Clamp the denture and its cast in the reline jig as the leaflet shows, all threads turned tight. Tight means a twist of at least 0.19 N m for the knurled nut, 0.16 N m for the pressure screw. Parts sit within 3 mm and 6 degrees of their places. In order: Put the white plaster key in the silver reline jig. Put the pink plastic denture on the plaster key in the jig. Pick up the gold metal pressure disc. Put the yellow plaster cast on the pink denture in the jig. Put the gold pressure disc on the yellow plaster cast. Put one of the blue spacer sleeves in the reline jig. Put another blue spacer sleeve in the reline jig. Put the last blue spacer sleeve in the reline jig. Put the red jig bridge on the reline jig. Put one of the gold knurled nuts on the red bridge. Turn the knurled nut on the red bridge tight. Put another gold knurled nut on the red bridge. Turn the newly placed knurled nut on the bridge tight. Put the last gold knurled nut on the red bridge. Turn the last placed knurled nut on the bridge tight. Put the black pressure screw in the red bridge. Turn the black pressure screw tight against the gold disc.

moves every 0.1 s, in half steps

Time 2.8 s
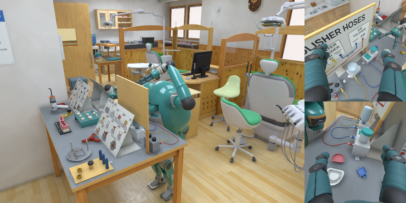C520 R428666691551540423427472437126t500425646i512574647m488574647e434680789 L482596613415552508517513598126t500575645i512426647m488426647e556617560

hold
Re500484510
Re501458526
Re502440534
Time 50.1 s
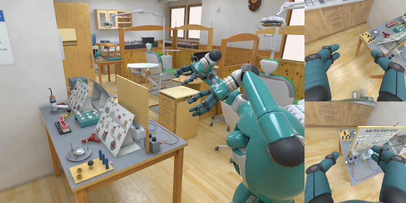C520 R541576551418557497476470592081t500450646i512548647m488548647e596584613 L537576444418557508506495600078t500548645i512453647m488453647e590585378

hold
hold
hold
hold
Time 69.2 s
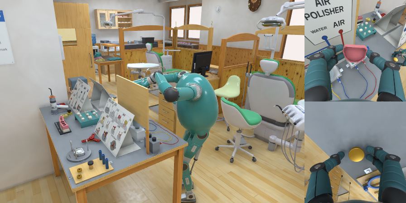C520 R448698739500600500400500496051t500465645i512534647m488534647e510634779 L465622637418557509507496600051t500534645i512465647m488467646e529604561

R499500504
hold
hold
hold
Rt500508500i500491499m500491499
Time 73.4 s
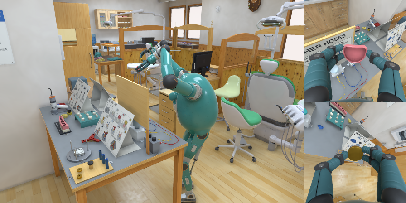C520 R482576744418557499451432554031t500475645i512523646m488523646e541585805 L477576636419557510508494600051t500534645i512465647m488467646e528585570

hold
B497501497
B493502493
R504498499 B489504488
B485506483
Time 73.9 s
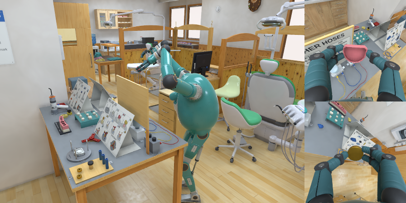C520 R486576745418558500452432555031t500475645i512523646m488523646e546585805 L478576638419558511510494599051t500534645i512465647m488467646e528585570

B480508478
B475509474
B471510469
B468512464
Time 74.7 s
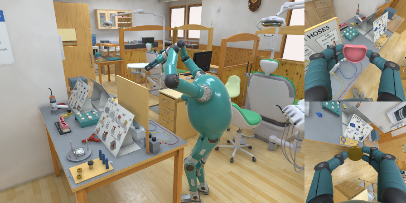C520 R526576751420558517465432564031t500475645i512523646m488523646e598585797 L497576648423558528530494595051t500534645i512465647m488467646e532585571

B450520444
B447521441
B444523438
B442524435
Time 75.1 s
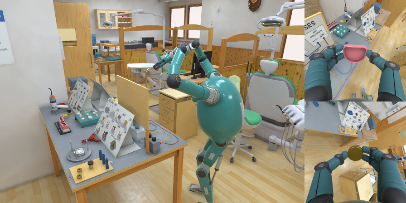C520 R562576750424557531476432569031t500475645i512523646m488523646e640585783 L514576654429558541547494588051t500534645i512465647m488467646e535585572

B439525432
B437526431
B436527429
B435528426
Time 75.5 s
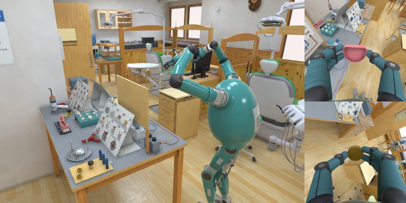C520 R602576741432557546492432573031t500475645i512523646m488523646e685585756 L536576656439558555564494577051t500534645i512465647m488467646e538585572

B433529425
B432529424
B431529423
B431529423
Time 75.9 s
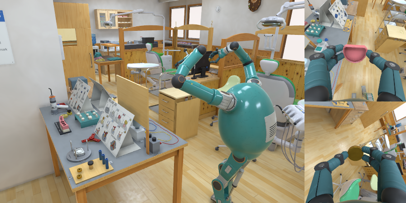C520 R643576721445557560508432573031t500475645i512523646m488523646e727585717 L559576654454558567580494560051t500534645i512465647m488467646e542585571

B431529423
B431529423
B431529423
B432529424
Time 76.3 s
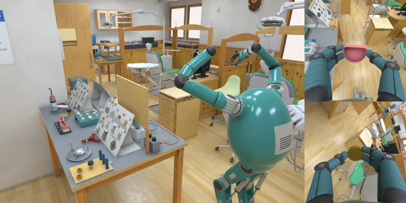C520 R679576691460557572525432569031t500475645i512523646m488523646e760585668 L581576646471558576592494540051t500534645i512465647m488467646e546585570

B433528425
B435528427
B436527428
B438526431
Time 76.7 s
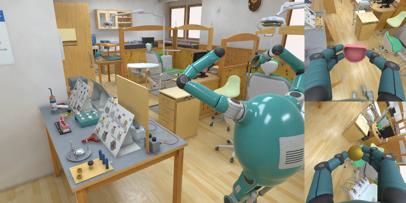C520 R705576656477557579540432561031t500475645i512523646m488523646e779585616 L600576634488558581598494518051t500534645i512465647m488467646e549585567

B440525433
B442524435
B445522438
B448521442
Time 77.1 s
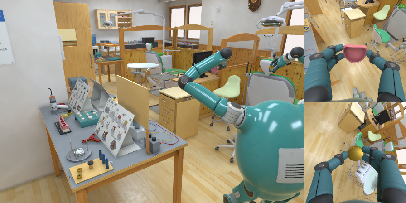C520 R722576621493557582551432552031t500475645i512523646m488523646e787585567 L614576619504557582600494499051t500534645i512465647m488467646e551585565

B451520446
B453518449
B457516453
B461515457
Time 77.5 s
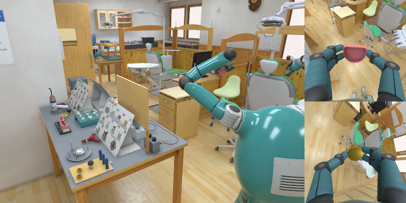C520 R730576591506557582558432544031t500475645i512523646m488523646e786585528 L623576606517557580598494483051t500534645i512465647m488467646e552585562

B465514460
B468512465
B472510470
B477509475
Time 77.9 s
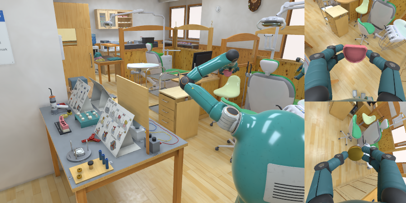C520 R733576570515557581563432537031t500475645i512523646m488523646e781585501 L628576597526557578596494473051t500534645i512465647m488467646e553585560

B482507479
B486505484
B490503489
B494502494
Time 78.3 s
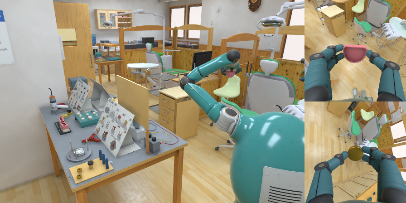C520 R733576561519557580565432534031t500475645i512523646m488523646e778585489 L631576592530557576594494468051t500534645i512465647m488467646e553585560

hold
hold
hold
hold
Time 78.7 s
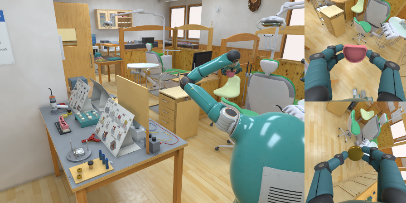C520 R734576560519558580565432534031t500475645i512523646m488523646e778585488 L631576592530557576594494467051t500534645i512465647m488467646e553585560

hold
hold
hold
hold
hold
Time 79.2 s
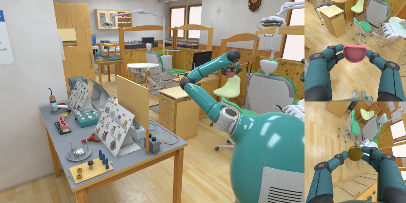C520 R733576560519557580565432534031t500475645i512523646m488523646e778585488 L631576592530557576594494467051t500534645i512465647m488467646e553585560

B498501499
B495502497
B492503495
B488504493
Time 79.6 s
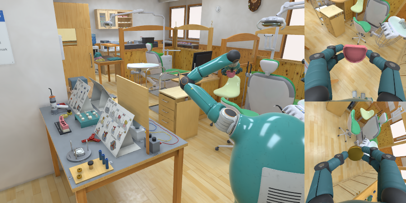C520 R733576557520558579565432533031t500475645i512523646m488523646e777585485 L630576590531558576594494466051t500534645i512465647m488467646e553585559

B484505491
B480507489
B477508487
B473510485
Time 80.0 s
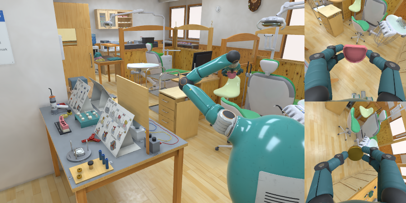C520 R730576546523558579566432531031t500475645i512523646m488523646e772585474 L629576583533558575593494463051t500534645i512465647m488467646e550585555

B470511483
B467512481
B464513480
B461515478
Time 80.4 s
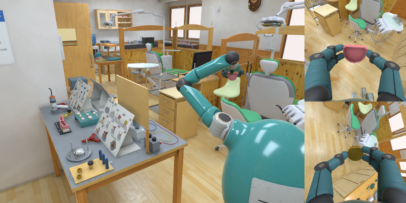C520 R725576529527558577568432527031t500475645i512523646m488523646e762585455 L626576572538558573590494458051t500534645i512465647m488467646e546585548

B457516476
B454517474
B452518472
B450519471
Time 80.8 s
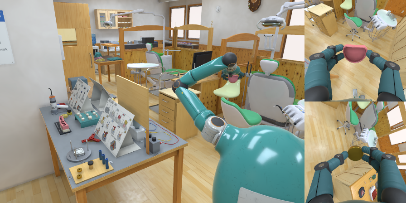C520 R715576506533557575570432521031t500475645i512523646m488523646e748585430 L620576556543557569587494450051t500534645i512465647m488467646e539585540

B447520470
B444521468
B442522467
B440523466
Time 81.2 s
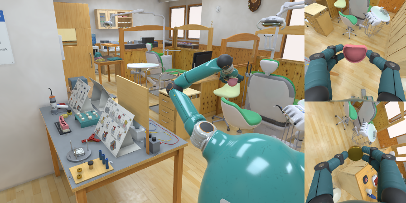C520 R702576479541557571572432514031t500475645i512523646m488523646e727585401 L612576538550557565581494442051t500534645i512465647m488467646e530585530

B438524465
B437525463
B435525462
B433525462
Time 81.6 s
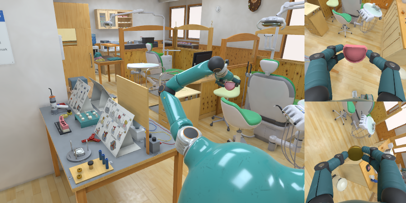C520 R683576450548558566573432506031t500475645i512523646m488523646e700585370 L600576519557558559574494434051t500534645i512465647m488467646e518585520

B432526462
B432527461
B431527460
B430527460
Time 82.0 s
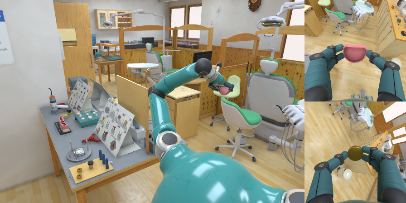C520 R659576422556557560573432498031t500475645i512523646m488523646e667585340 L586576500563558552566494425051t500534645i512465647m488467646e504585511

B429527460
B429528459
B429528459
B429528459
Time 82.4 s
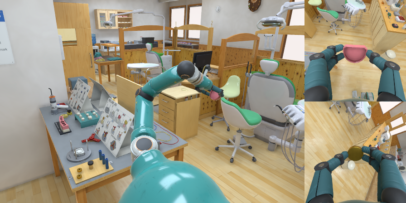C520 R631576395563557553572432488031t500475645i512523646m488523646e629585314 L568576482569557543556494418051t500534645i512465647m488467646e489585503

B429527460
B430527460
B431527460
B431527460
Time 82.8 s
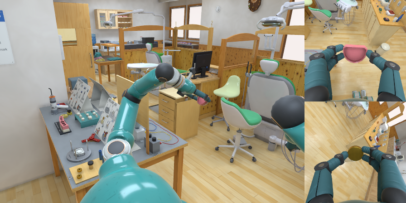C520 R601576373569557545570432480031t500475645i512523646m488523646e589585292 L549576467574557535546494411051t500534645i512465647m488467646e473585497

B432526461
B433525462
B435525463
B437525464
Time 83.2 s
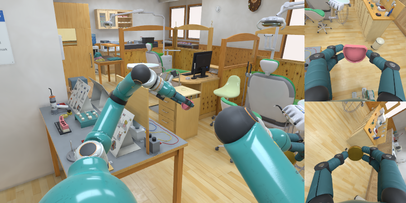C520 R570576355573557536567432472031t500475645i512523646m488523646e548585277 L529576454578557526535494407051t500534645i512465647m488467646e457585494

B439524465
B440523466
B442522467
B444521468
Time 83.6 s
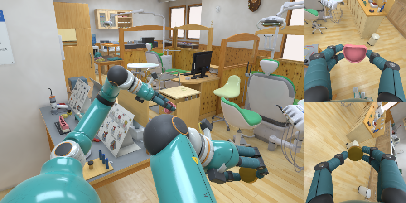C520 R544576344576557530565432466031t500475645i512523646m488523646e510585267 L512576447580557519527494404051t500534645i512465647m488467646e442585492

B446520469
B449519471
B452518473
B455517474
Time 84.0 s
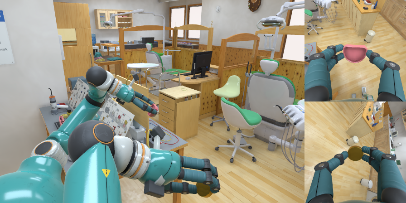C520 R515576335579557522561432460031t500475645i512523646m488523646e478585261 L494576440581557511517494402051t500534645i512465647m488467646e429585492

B458516476
B460514477
B463513479
B467512481
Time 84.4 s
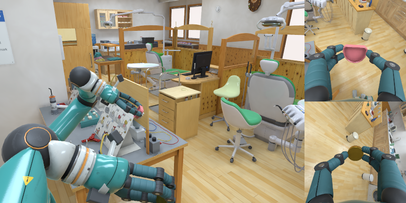C520 R495576330580557516558432456031t500475645i512523646m488523646e452585259 L481576436582557505510494401051t500534645i512465647m488467646e420585492

B471511483
B474510485
B477508487
B480507489
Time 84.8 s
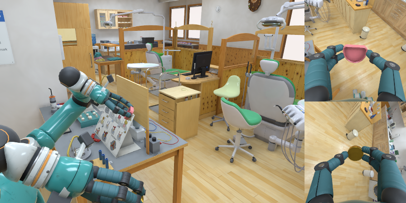C520 R482576327581557513556432453031t500475645i512523646m488523646e434585259 L472576435582557502506494400051t500534645i512465647m488467646e413585493

B484506491
B488504493
B492503495
B495502498
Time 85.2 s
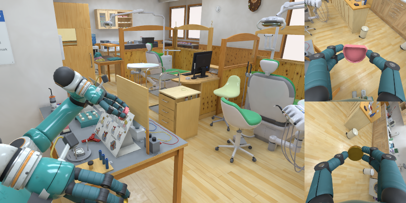C520 R477576327581557511555432452031t500475645i512523646m488523646e426585259 L469576434582557500504494400051t500534645i512465647m488467646e410585494

hold
hold
hold
hold
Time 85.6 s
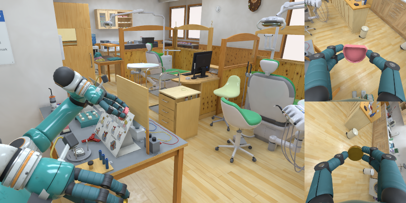C520 R476576327581558511555432452031t500475645i512523646m488523646e425585259 L469576434582557500504494400051t500534645i512465647m488467646e410585494

B499501500
B498502500
B497504499
B497506499
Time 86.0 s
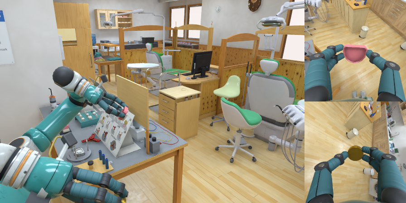C520 R475576327581557511555432452031t500475645i512523646m488523646e425585260 L468576435582557500504494400051t500534645i512465647m488467646e409585495

B495508499
B494510499
B493512499
B492514499
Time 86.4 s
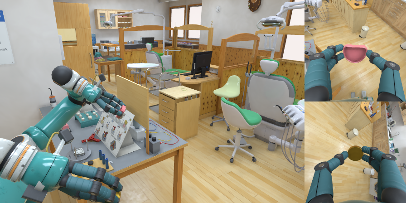C520 R472576331581557511555432452031t500475645i512523646m488523646e422585263 L465576439582557500504494400051t500534645i512465647m488467646e407585499

B490515498
B489517498
B489518498
B488520498
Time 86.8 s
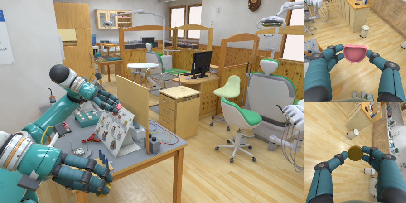C520 R467576338581557511555432452031t500475645i512523646m488523646e416585270 L460576445582557499503494400051t500534645i512465647m488467646e403585505

B487522497
B486524497
B484525497
B483527497
